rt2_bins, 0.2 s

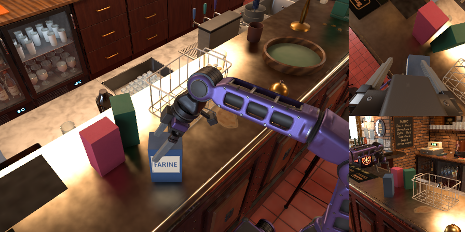R 479 195 199, 34 35 -87, 71 -70 0, 80. Camera 84 501 797, 52 -49 -70, -69 -72 -1

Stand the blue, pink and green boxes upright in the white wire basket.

0 129 118 130 127 129 128 0
